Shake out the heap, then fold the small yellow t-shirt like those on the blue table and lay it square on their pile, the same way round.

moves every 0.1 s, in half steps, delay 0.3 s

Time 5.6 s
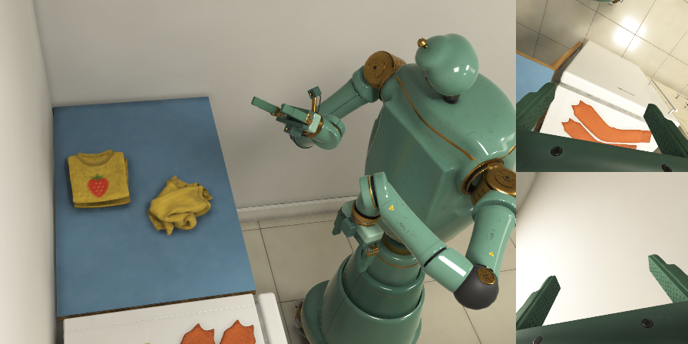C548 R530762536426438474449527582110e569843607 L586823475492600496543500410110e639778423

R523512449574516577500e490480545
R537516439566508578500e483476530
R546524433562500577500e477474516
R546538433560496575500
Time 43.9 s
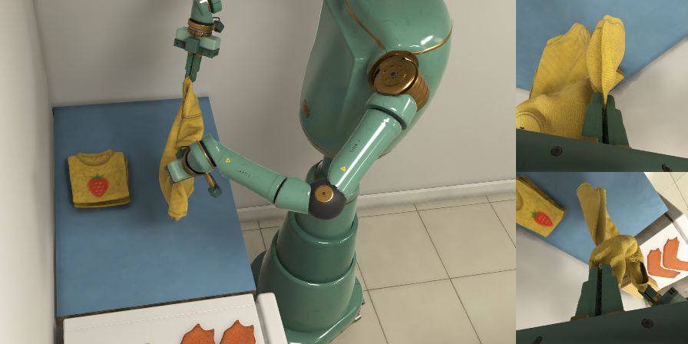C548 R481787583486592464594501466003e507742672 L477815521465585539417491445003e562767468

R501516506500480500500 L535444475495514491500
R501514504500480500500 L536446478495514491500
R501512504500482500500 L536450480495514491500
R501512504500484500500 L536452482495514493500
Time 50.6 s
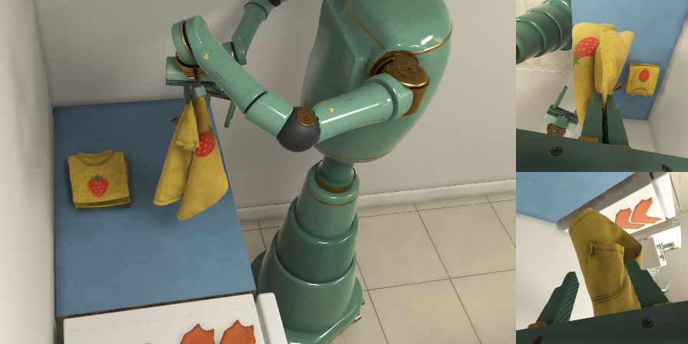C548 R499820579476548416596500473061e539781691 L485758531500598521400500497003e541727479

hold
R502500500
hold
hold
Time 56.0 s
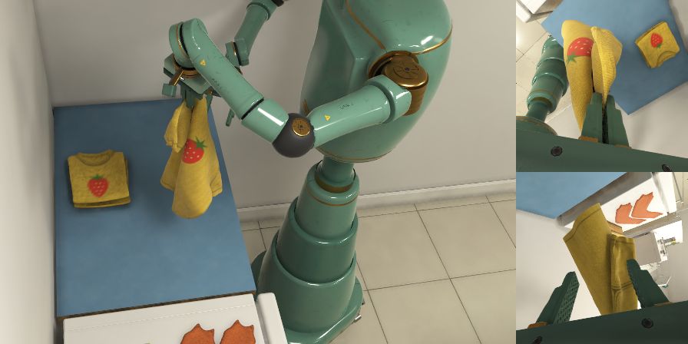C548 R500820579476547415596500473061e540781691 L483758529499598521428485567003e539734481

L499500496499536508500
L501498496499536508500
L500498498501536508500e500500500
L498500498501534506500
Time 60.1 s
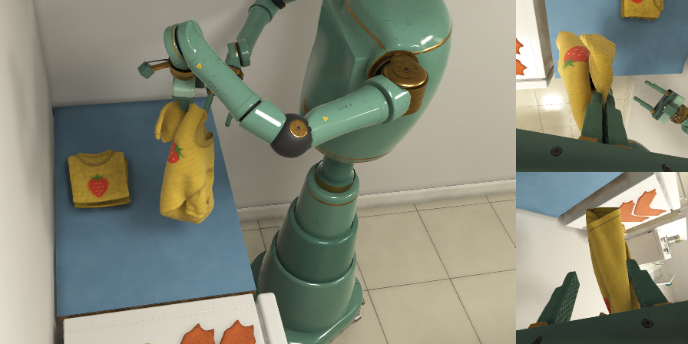C548 R499819578471546416595500468058e544786689 L481758527500598521495479598003e538735482

R499484482495516503500 L483500505499474496500
R499484482495516503500 L483500505501476496500
R499484480498516502500 L483500507501474496500
R499484482498516502500 L483500507501474494500
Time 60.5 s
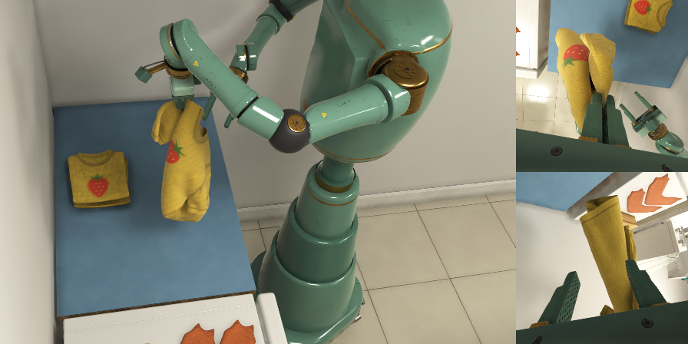C548 R499816574462543418590500457058e552794684 L478759528499598521476480595003e537733485

R499486484496516501500 L483500507499474494500
R498490488496516501497 L483500507499474496500
R497492493495516503500 L483498505501474496500
R499494496497514504500 L485500506501474496500
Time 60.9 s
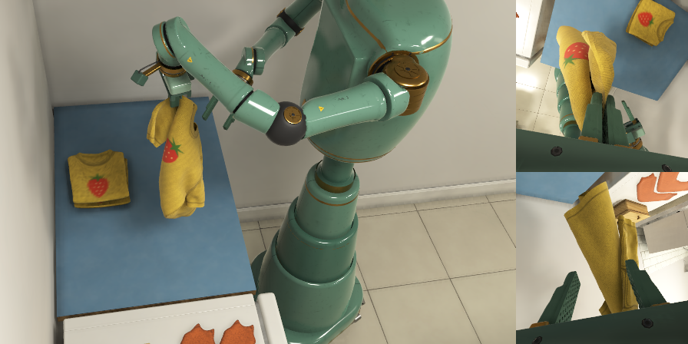C548 R499813570452541422585500447058e559801676 L474759529500598521458481589003e535731488

R500496498498508502500 L487500504499474496500
L489500504499474496500
L491498505501474496500
L495500503501476496500
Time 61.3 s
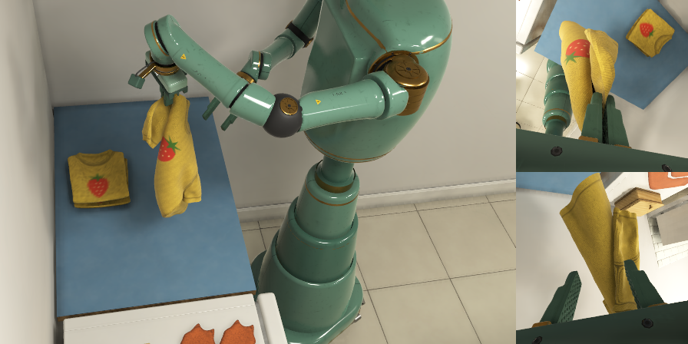C548 R498811569444538427579500439055e565805670 L470759530499598521441483579003e533729492

L498500502501484496500
hold
hold
L502498500
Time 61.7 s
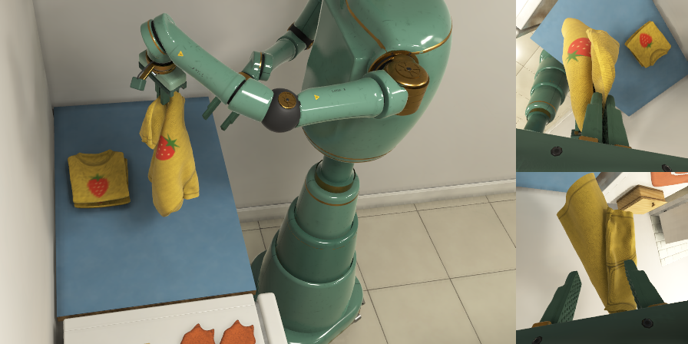C548 R498811569443537427579500439055e565805670 L469759531499598520427485567003e533728493

hold
hold
hold
hold
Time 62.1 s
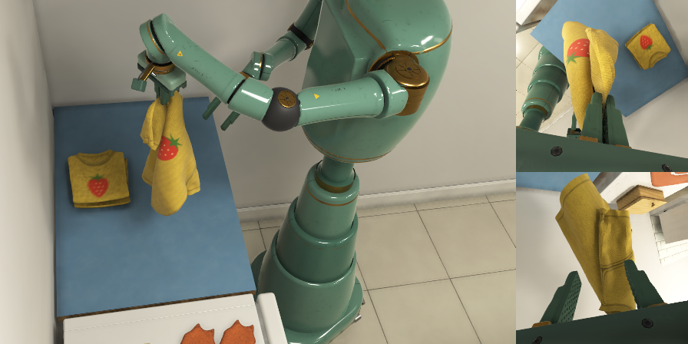C548 R498811569443537427579500439055e565805670 L469759531499598520427486566003e533728493

hold
hold
hold
hold
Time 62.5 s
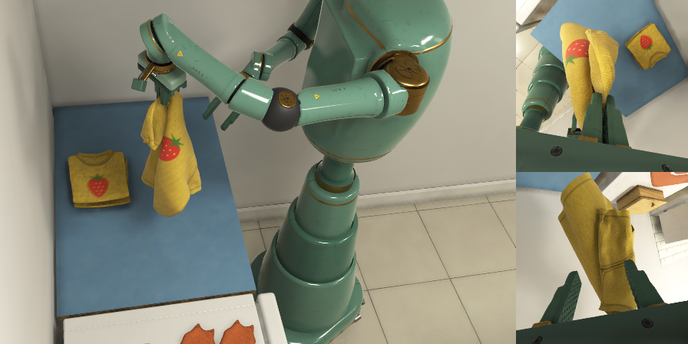C548 R498811569443537427579500439055e565805670 L469759531499598520427486566003e533728493

hold
hold
hold
hold
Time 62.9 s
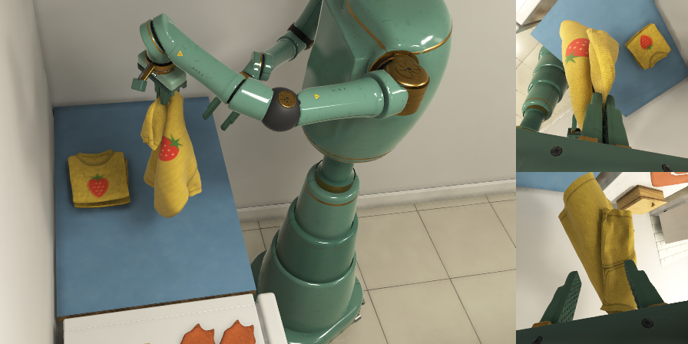C548 R498811569443537427579500439055e565805670 L469759531499598521427486566003e533728493

hold
hold
hold
hold
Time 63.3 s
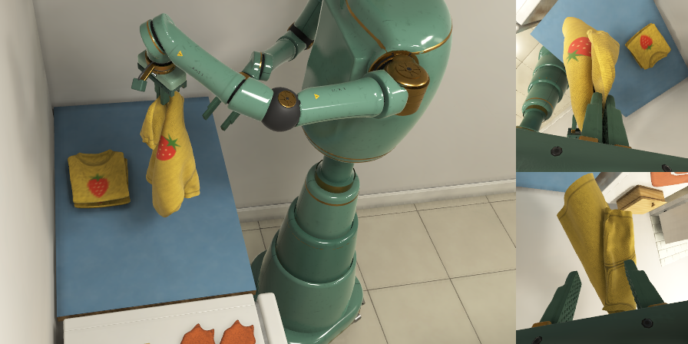C548 R498811569443537427579500439055e565805670 L469759531499598520427486566003e533728493

hold
hold
hold
hold
hold
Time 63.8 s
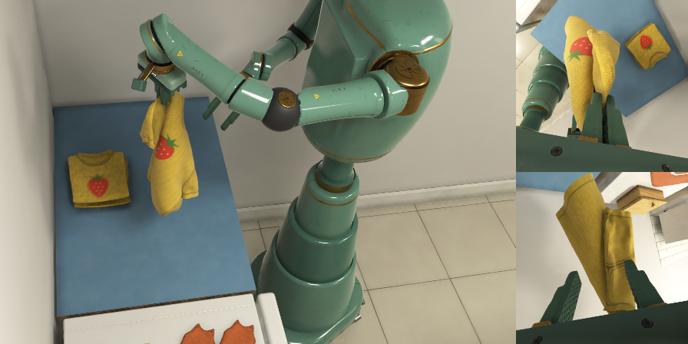C548 R498811569443537427579500439055e565805670 L469759531499598521427486566003e533728493

hold
hold
hold
hold
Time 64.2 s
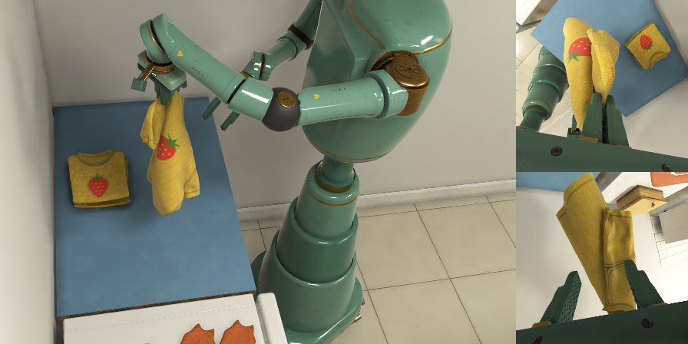C548 R498811569443537427579500439055e565805670 L469759531499598520427486566003e533728493

hold
hold
hold
hold
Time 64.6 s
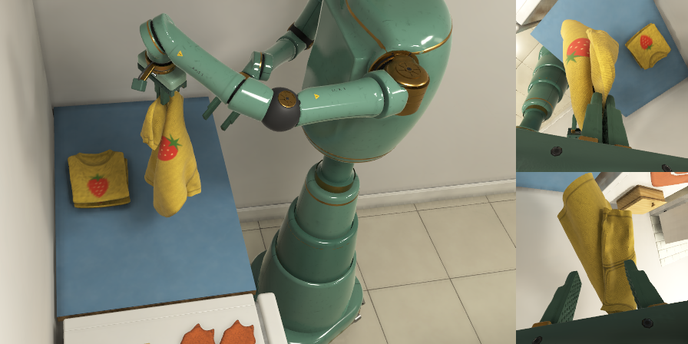C548 R498811569443537427579500439055e565805670 L469759531499598520427486566003e533728493

hold
hold
hold
hold
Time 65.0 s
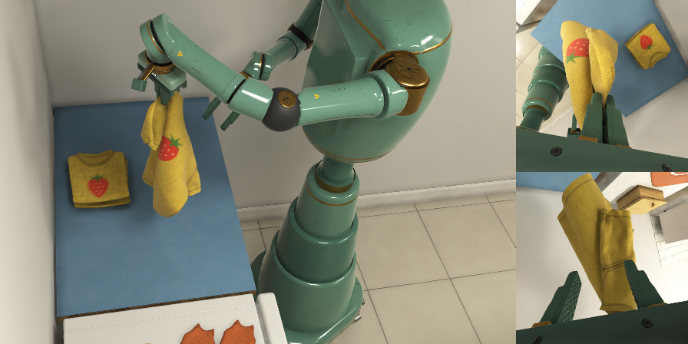C548 R498811569443537427579500439055e565805670 L469759531499598520427486566003e533728493

hold
hold
hold
hold
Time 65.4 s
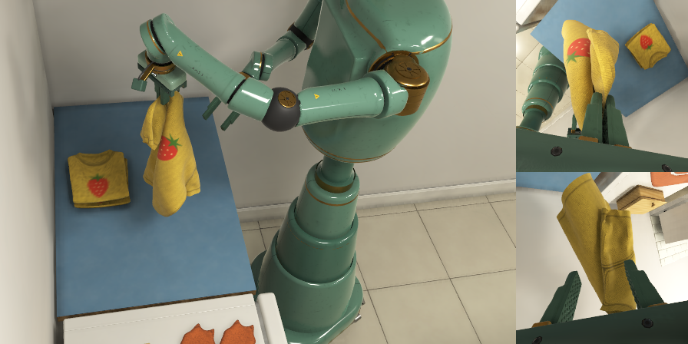C548 R498811569443537427579500439055e565805670 L469759531499598521427486566003e533728493

hold
hold
hold
hold
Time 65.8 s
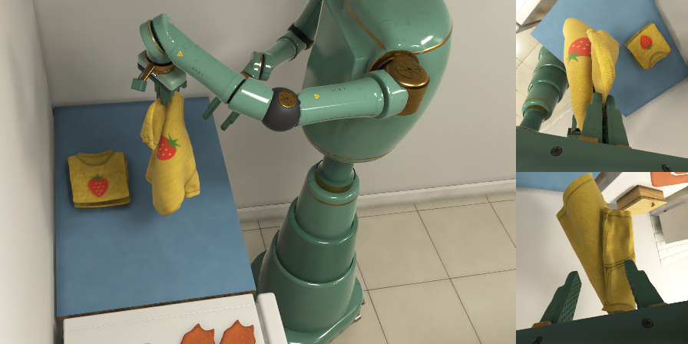C548 R498811569443537427579500439055e565805670 L469759531499598520427486566003e533728493

hold
hold
hold
hold
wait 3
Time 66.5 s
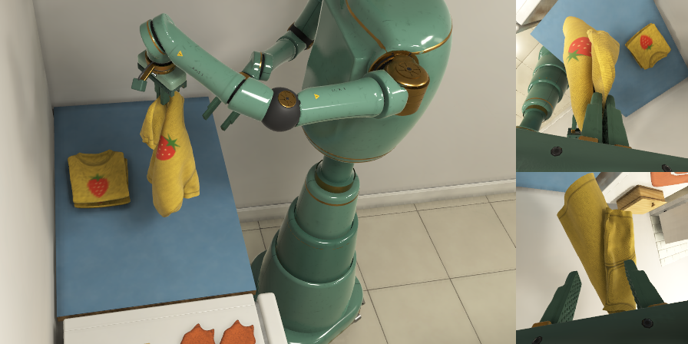C548 R498811569443537427579500439055e565805670 L469759531499598520427486566003e533728493

hold
hold
hold
hold
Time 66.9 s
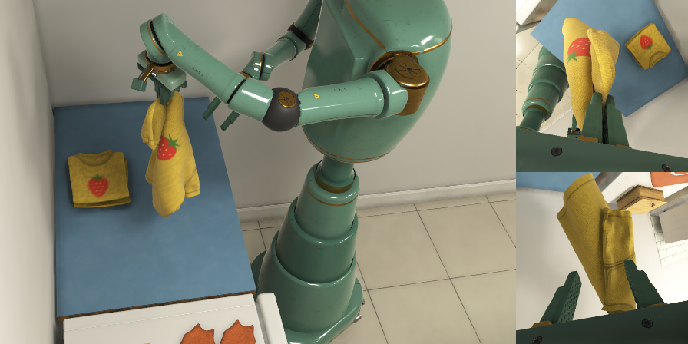C548 R498811569443537427579500439055e565805670 L469759531499598520427486566003e533728493

hold
hold
hold
hold
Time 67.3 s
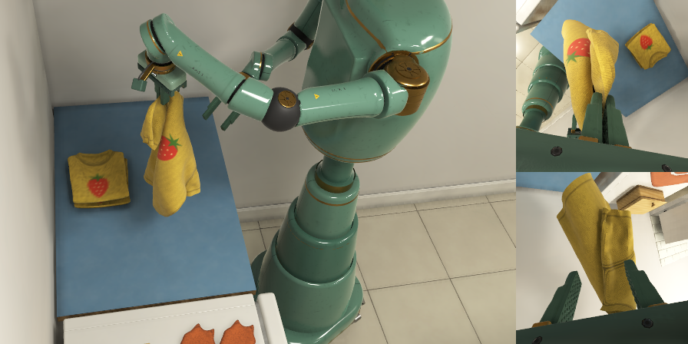C548 R498811569443537427579500439055e565805670 L469759531499598520427486566003e533728493

hold
hold
hold
hold
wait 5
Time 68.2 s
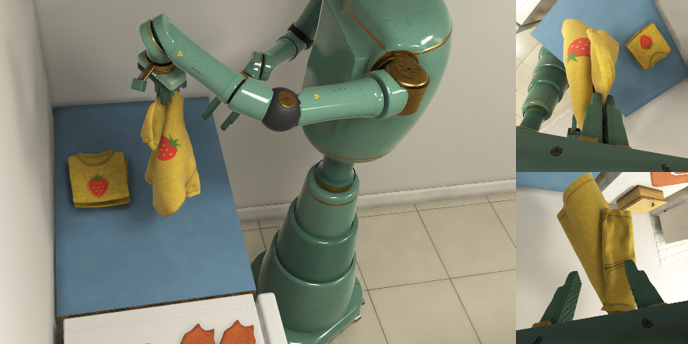C548 R498811569443537427579500439055e565805670 L469759531499598520427486566003e533728493

hold
hold
R493496495498492500500
R486494489496484501500
R476492488495478503500
